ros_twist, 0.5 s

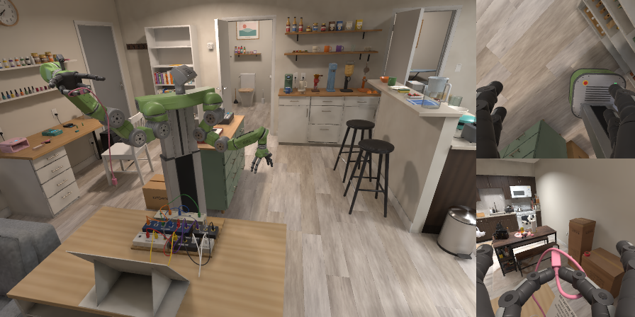R 494 -573 1628, 97 22 -14, 22 -97 0, 126, tips 18 -83 142, 18 82 143, -18 10 145, -18 -8 143. L 363 383 941, 0 0 -100, 0 -100 0, 126, tips 18 74 147, 18 -74 147, -18 -74 147, -18 74 147. Base. Camera 1595 -661 1775, -75 51 -43, 58 81 -4

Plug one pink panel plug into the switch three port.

right_twist: {linear: {x: -0.001, y: 0.000, z: 0.000}, angular: {x: 0.00, y: 0.00, z: 0.00}}
right_gripper: {position: 0.126}
right_thumb: {thumb_x: 0.000, thumb_y: 0.000, thumb_z: 0.000}
right_index: {index_x: 0.000, index_y: 0.000, index_z: 0.000}
right_middle: {middle_x: 0.000, middle_y: 0.000, middle_z: 0.000}
right_ring: {ring_x: 0.000, ring_y: 0.000, ring_z: 0.000}
left_twist: {linear: {x: -0.001, y: -0.001, z: 0.000}, angular: {x: 0.00, y: 0.00, z: 0.00}}
left_gripper: {position: 0.126}
left_thumb: {thumb_x: 0.000, thumb_y: 0.000, thumb_z: 0.000}
left_index: {index_x: 0.000, index_y: 0.000, index_z: 0.000}
left_middle: {middle_x: 0.000, middle_y: 0.000, middle_z: 0.000}
left_ring: {ring_x: 0.000, ring_y: 0.000, ring_z: 0.000}
cmd_vel: {linear: {x: -0.225, y: -0.161}, angular: {z: -0.003}}
